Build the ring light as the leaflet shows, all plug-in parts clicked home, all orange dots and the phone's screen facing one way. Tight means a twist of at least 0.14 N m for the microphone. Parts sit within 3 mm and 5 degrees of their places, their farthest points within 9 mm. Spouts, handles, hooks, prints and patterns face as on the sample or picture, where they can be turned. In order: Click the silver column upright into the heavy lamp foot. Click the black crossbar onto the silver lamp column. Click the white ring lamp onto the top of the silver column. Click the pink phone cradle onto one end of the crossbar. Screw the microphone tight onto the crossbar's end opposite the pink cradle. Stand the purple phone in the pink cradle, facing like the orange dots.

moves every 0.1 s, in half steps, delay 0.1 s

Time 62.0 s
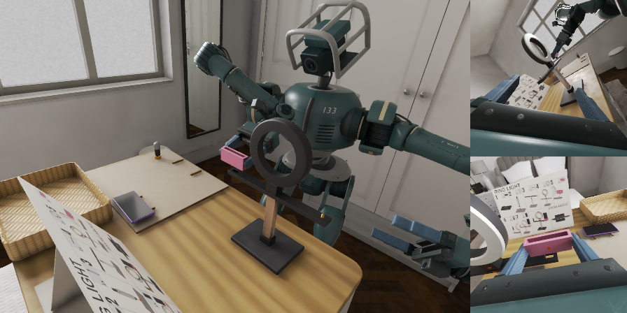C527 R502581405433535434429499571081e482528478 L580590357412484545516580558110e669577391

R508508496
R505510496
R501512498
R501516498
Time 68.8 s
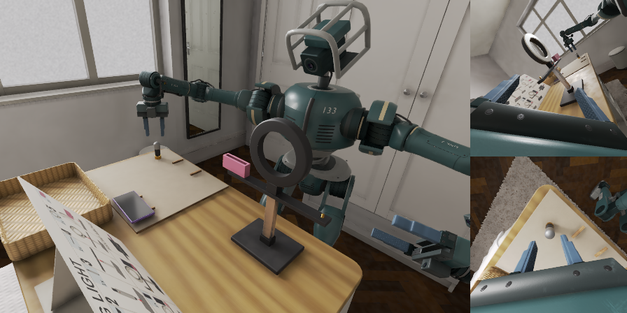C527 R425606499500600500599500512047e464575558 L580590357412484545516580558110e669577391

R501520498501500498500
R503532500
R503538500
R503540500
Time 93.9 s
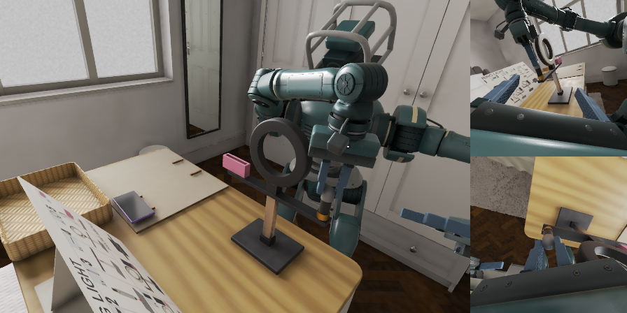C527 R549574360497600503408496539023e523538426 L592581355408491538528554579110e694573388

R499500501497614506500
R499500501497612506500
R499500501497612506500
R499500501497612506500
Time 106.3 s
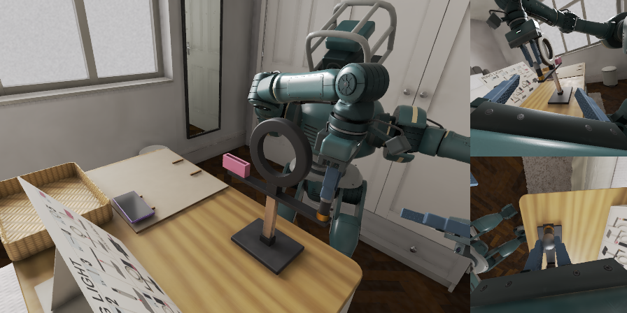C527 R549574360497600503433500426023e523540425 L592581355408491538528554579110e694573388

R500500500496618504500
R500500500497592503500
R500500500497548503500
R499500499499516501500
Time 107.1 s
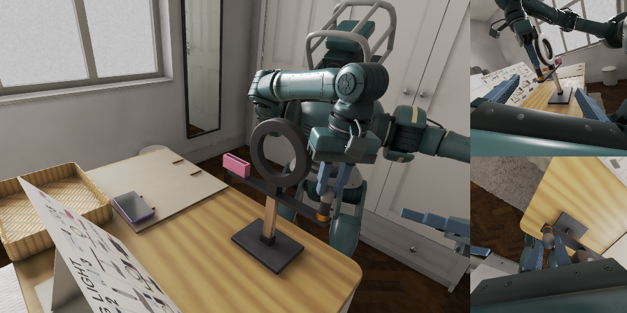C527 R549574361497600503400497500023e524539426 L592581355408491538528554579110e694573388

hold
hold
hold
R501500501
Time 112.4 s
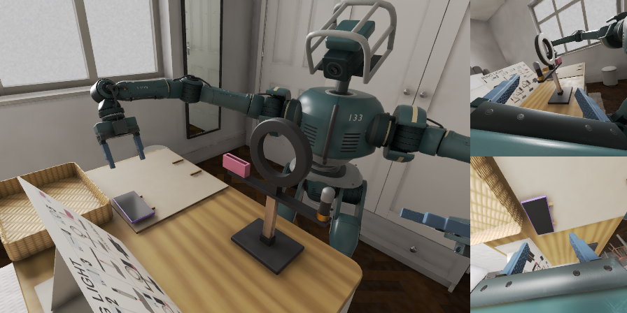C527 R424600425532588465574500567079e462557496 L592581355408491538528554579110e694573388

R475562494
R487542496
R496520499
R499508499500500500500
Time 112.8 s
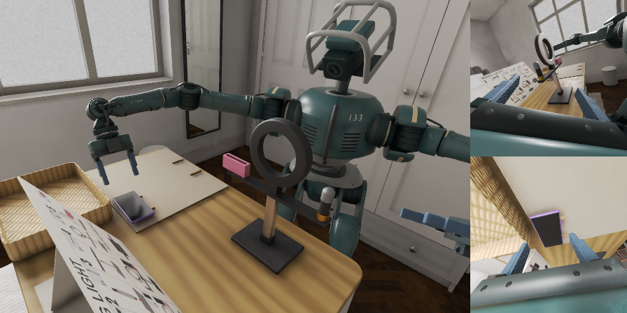C527 R419612425531588465574500567079e461562489 L592581355408491538528554579110e694573388

hold
hold
hold
R501510501
R501522501
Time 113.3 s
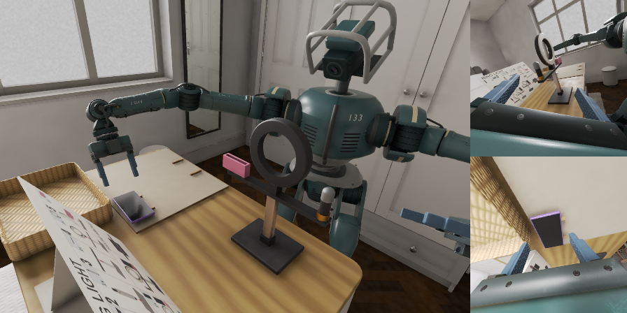C527 R419613424531588465574500567079e461562489 L592581355408491538528554579110e694573388

R501534501
R500542500
R500546500501500499500
R500546500
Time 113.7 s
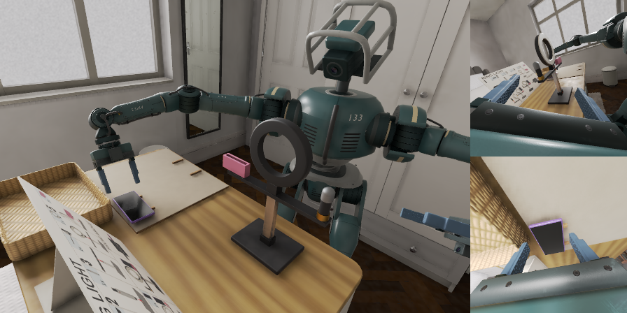C527 R419620425531588465574500567079e461565489 L592581355408491538528554579110e694573388

R500542500
R501536501
R500526500
R500516500
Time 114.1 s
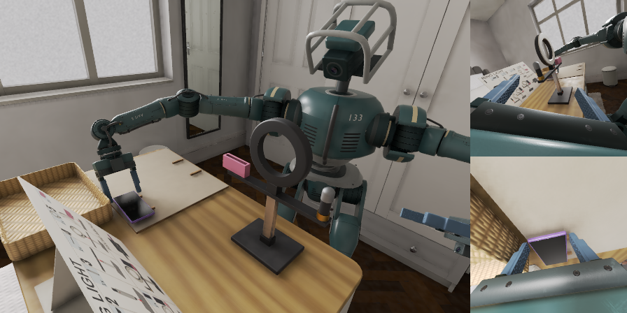C527 R419628425532588466574499567079e461568488 L592581355408491538528554579110e694573388

hold
R500500500500500500479
R500500500
hold
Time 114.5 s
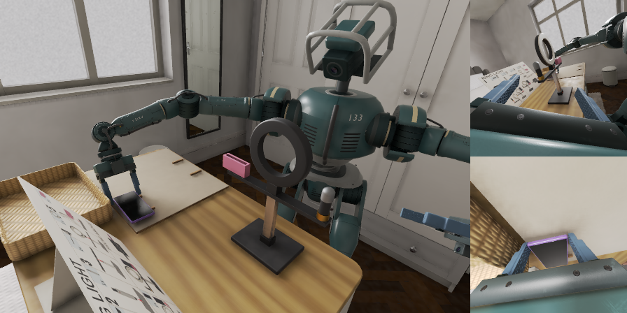C527 R419630425532588466574499567071e461569488 L592581355408491538528554579110e694573388

hold
hold
R500496500
R500488500
R503474500497498500500
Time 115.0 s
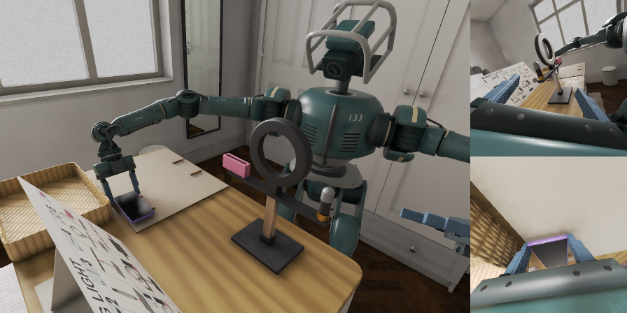C527 R419630425532589466574499567070e461569488 L592581355408491538528554579110e694573388

R507460501494498497500
R518444504487494493500
R530432507479488487500
R547424513470482482500
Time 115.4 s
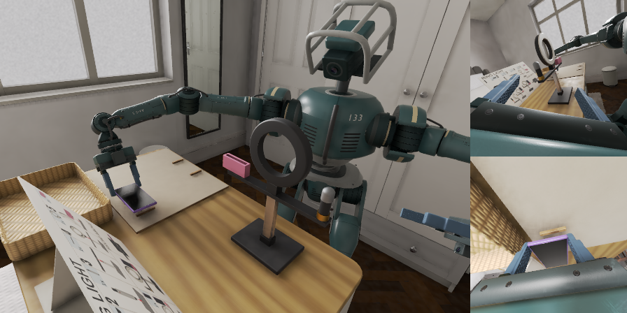C527 R421622425534587463573500569070e461567491 L592581355408491538528554579110e694573388

R561422519463476477500
R573424523460474474500
R581426527458472474500
R585432529458474474500
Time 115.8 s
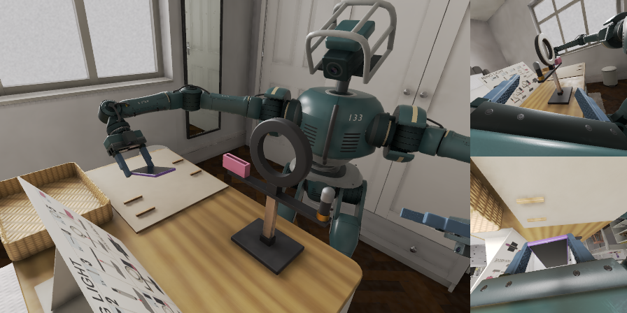C527 R433607429552570451562509578070e461567504 L592581355408491539528554579110e694573388

R581440530460476474500
R564456524470480479500
R541472516480486486500
R521486507
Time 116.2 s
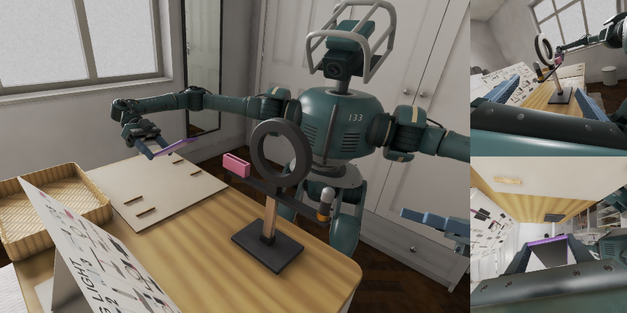C527 R449594434572544446550522584070e464572516 L592581355408491539528554579110e694573388

R507496501497498497500
hold
R500500500
R499500501
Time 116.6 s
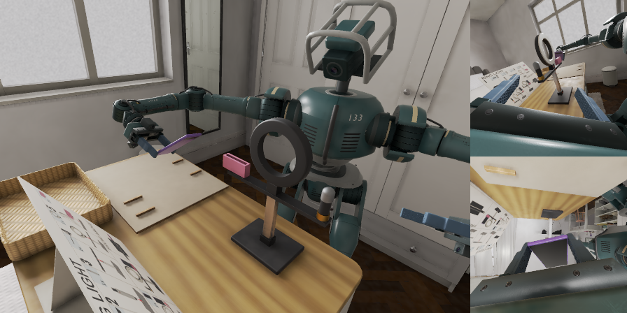C527 R451593435573541446549523584070e464572517 L592581355408491538528554579110e694573388

R492506497504502501500
R480516491510506504500
R463530486520512511500
R446542483528518517500
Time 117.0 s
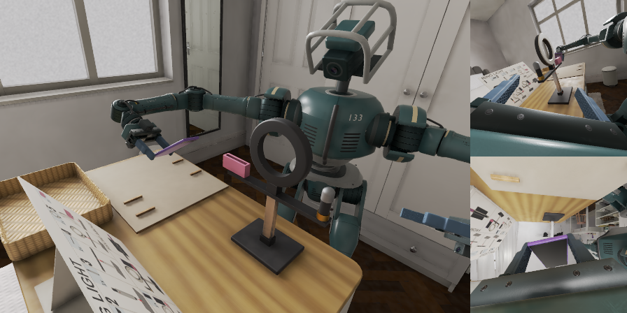C527 R448596434571546446551520584070e464572516 L592581355408491538528554579110e694573388

R436552481534522520500
R434560481535524521500
R435566486537524523500
R439570487537524523500e496482456
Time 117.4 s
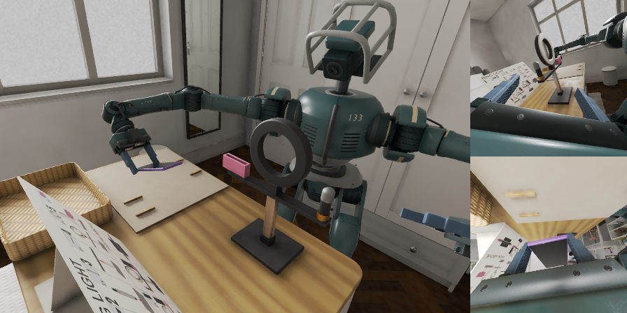C527 R435607430554568451561508579070e462569508 L592581355408491538528554579110e694573388

R448572490534522520500e497490460
R455570491530520518500e499498465
R467566496523514514500e497504469
R477554497514510509500e500504477
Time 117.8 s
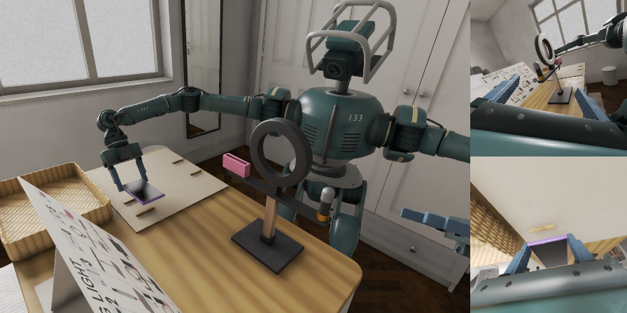C527 R425622428536585462572500569070e461568499 L592581355408491538528554579110e694573388

R489538497507506504500
R496524499
R500512500
R501506501
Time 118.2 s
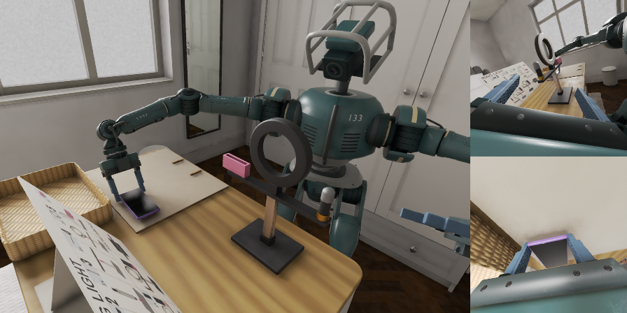C527 R422630428533588466574499567070e461569495 L592581355408491538528554579110e694573388

hold
R500502500500500500519
hold
hold
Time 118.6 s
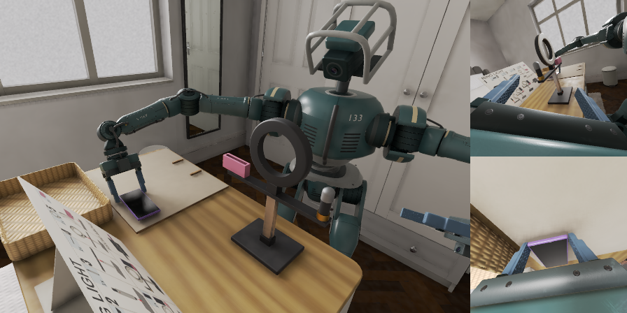C527 R423630428532588465574499567081e461569495 L592581355408491538528554579110e694573388

hold
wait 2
R500494500
R500486500
R500472500500496503500
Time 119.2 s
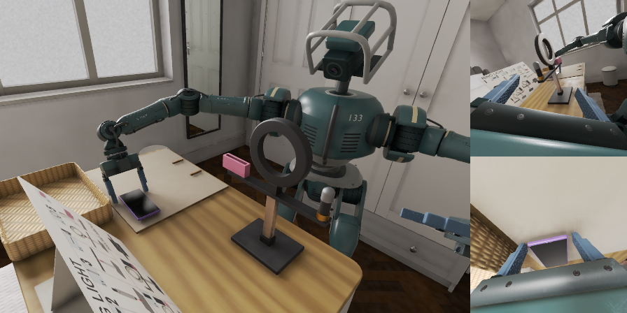C527 R422630428532588466574499567089e461569495 L592581355408491538528554579110e694573388

R503464500500488506500
R504462499500474508500
R507468496501460513500
R510476493500448517500
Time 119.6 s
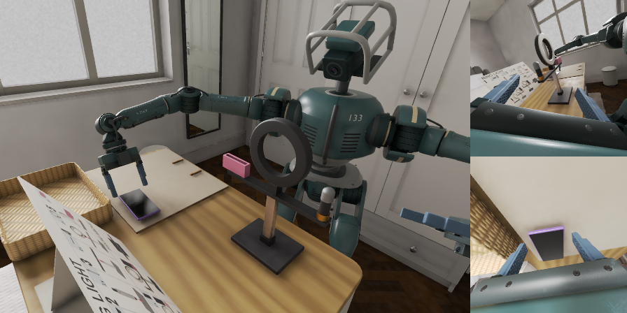C527 R423623428532589468568501573089e461567495 L592581355408491538528554579110e694573388

R513480490500438520504
R513484490500434520500
R513486487501434518500
R514488486503436517500
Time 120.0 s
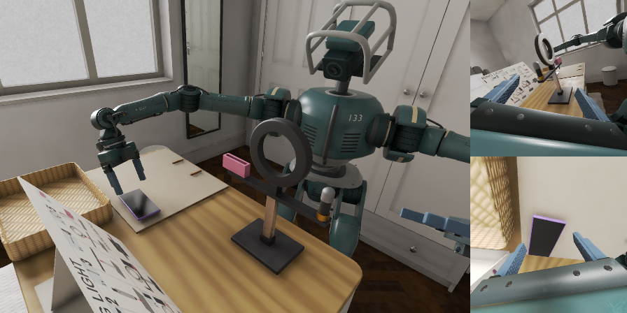C527 R425619426531593482531508595093e461564489 L592581355408491538528554579110e694573388

R516488484503436514500e509480469
R517488486503434514500
R514490486504432513500
R514492486503432511500
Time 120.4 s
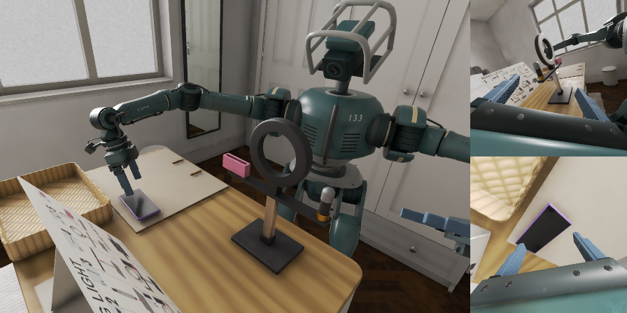C527 R428616423525597497484507598093e462560483 L592581355408491538528554579110e694573388

R514494486504434510500
R516492484506434509500
R514492483507434507500
R514494483508434506500
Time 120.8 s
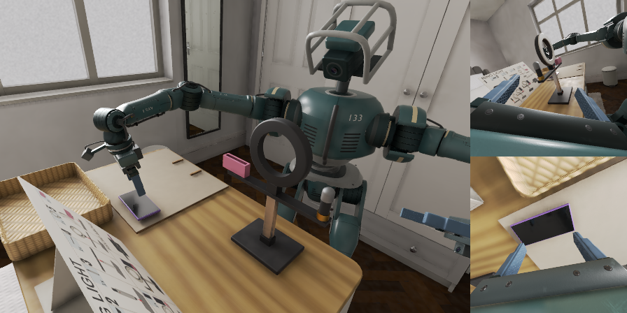C527 R431614420516598510439501579093e464558477 L592581355408491538528554579110e694573388

R514496483508432506500
R514496483510432504500
R514496483511434503500
R516496482511434503500e510486476
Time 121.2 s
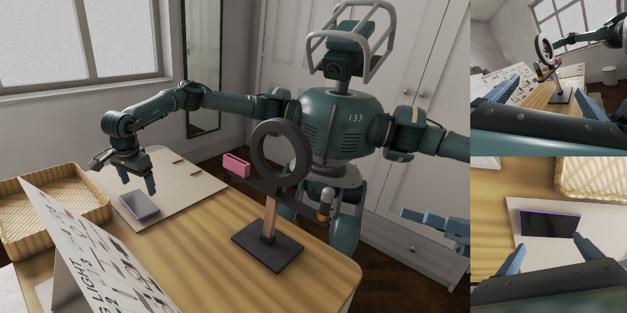C527 R434613417504598522409494541093e465557472 L592581355408491538528554579110e694573388

R516498482514434503500e513484479
R513498482516434501500
R513502482517434500500
R511504483517436500500
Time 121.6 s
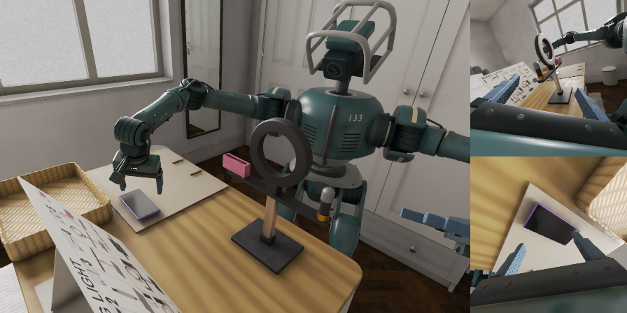C527 R437613413490595530401491493093e468554467 L592581355408491538528554579110e694573388

R513508482517436500500
R510512484518440499500
R509518486518446499500
R506520492514462500500
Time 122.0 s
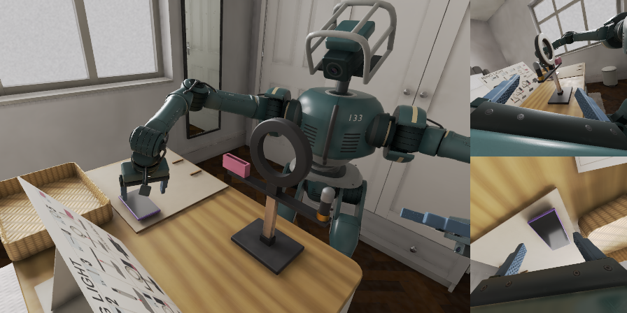C527 R439614410477591533412494454093e469554463 L592581355408491538528554579110e694573388

R503518494508478500500
R500512497503490500500
hold
hold
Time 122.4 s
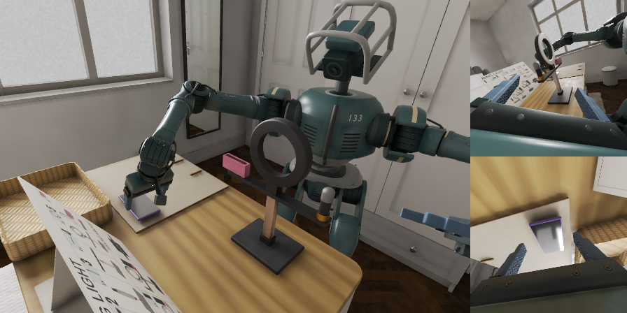C527 R440618408468588535426500433093e470555461 L592581355408491538528554579110e694573388

hold
hold
R500510500
R501520501501502499500
R501534501
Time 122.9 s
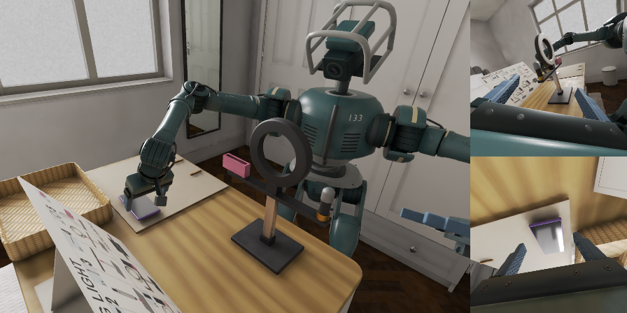C527 R440618408469588534426500433093e470555461 L592581355408491538528554579110e694573388

R501542499
R501542499
R500536500
R500524500
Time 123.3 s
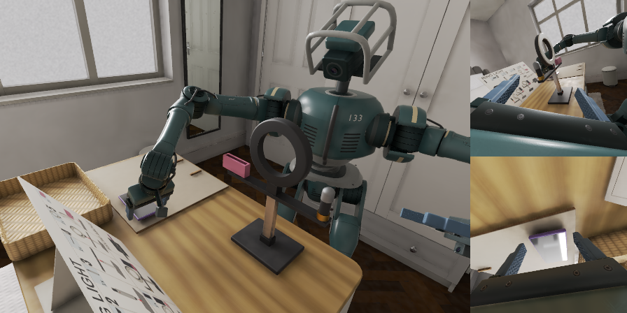C527 R440627408469588536425501434093e470559460 L592581355408491538528554579110e694573388

R500514500
R500506500
hold
hold
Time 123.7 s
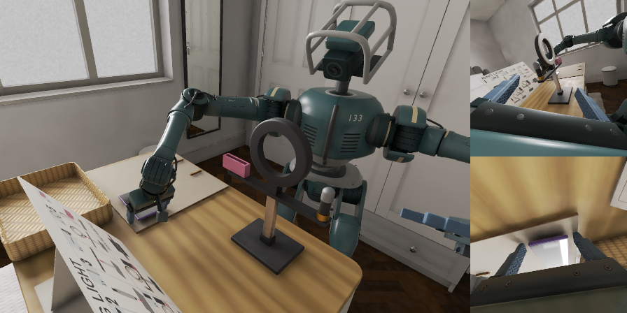C527 R440630408469588535425501434093e470561459 L592581355408491538528554579110e694573388

R500500500499502499465
hold
R500500500500500500500
hold
hold
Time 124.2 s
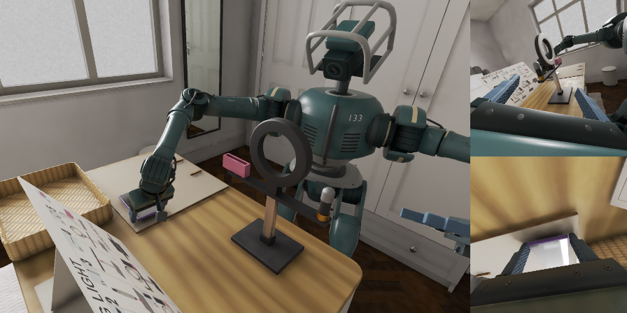C527 R440630408470589535425501434074e469561460 L592581355408491538528554579110e694573388

hold
R500496500
R500490500
R500476500
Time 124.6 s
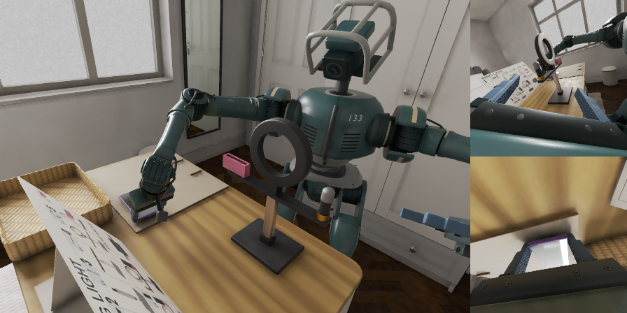C527 R440630408470589535425501434070e469561460 L592581355408491538528554579110e694573388

R500460500e504476501
R500454500
R500460500
R500474500
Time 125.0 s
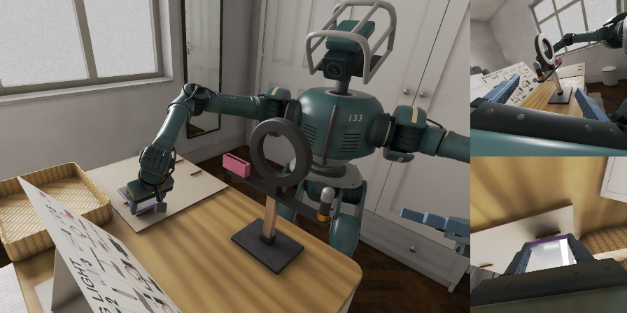C527 R440622408470589535425501434070e470557460 L592581355408491538528554579110e694573388

hold
R500496500
hold
hold
R503488500499502501500
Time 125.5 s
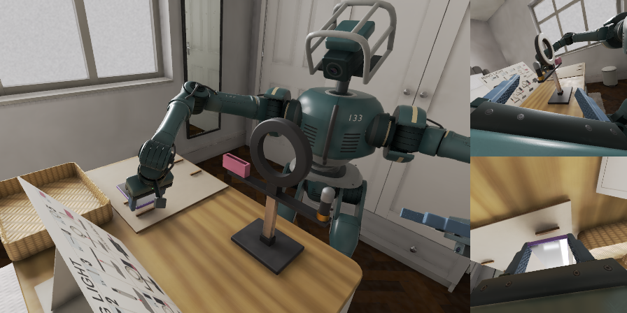C527 R440620408470589535425501434070e470556461 L592581355408491538528554579110e694573388

R506472500493506501500
R513446501482512504500
R523426503470520507500
R535412504460528508500
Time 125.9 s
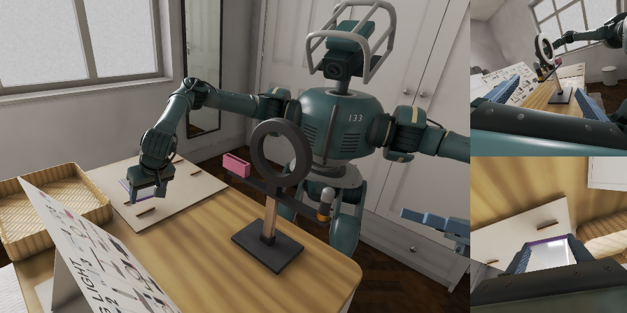C527 R442614408470590531422496437070e469553464 L592581355408491538528554579110e694573388

R547406507456532507500
R557404509452534506500
R562406509449534506500
R566410510449534506500e498480566
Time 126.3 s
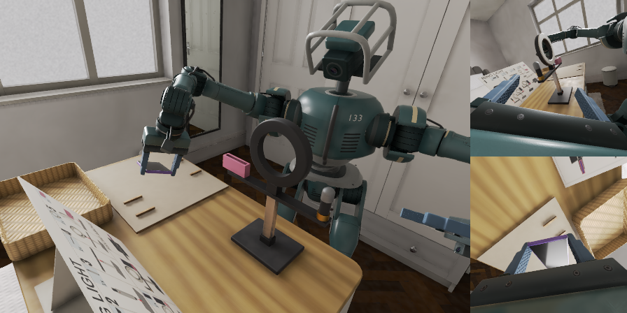C527 R453593409469595504411473465070e467547480 L592581355408491539528554579110e694573388

R571412511450534504500e503480557
R574412512452536503500e504484547
R575416510450534501500e507484538
R576418509450534501500
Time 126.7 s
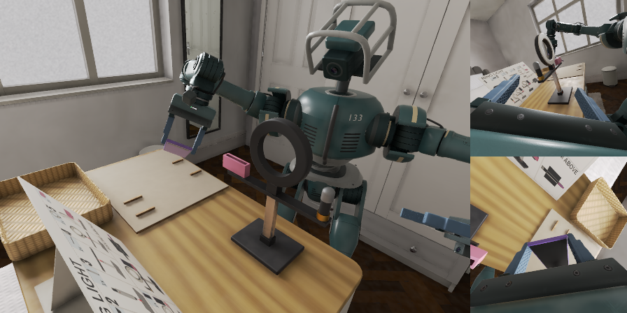C527 R467575411464591478407463500070e467543492 L592581355408491539528554579110e694573388

R579418509449534503500
R581420510449534500500
R581420507448532498500
R583422504448532498500
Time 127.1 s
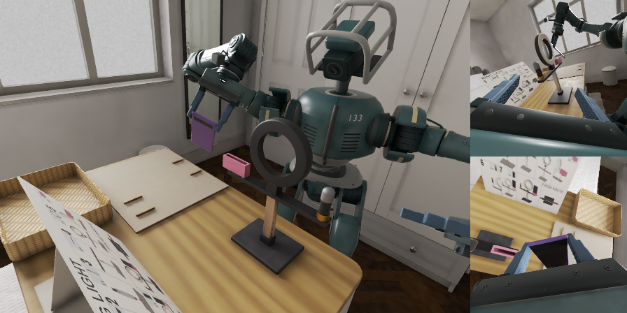C527 R484558413455578456412469535070e469538497 L592581355408491539528554579110e694573388

R585426500448532498500e538440490
R578436487448530498500e544436482
R565450475451528498500e544442470
R540476463459522498500e533460465
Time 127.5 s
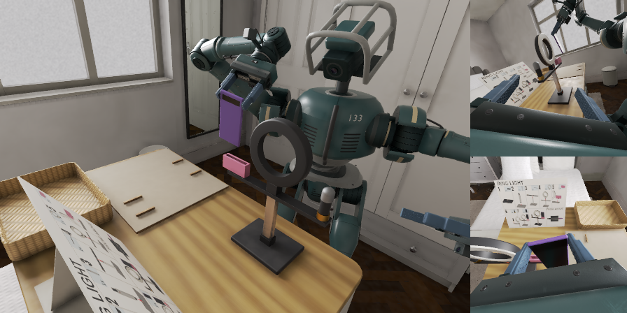C527 R500543412444558441423488562070e476527495 L592581355408491539528554579110e694573388

R514500460470516499500e518480468
R497514469483508497500e504496479
R493518482493504499500
R494514494
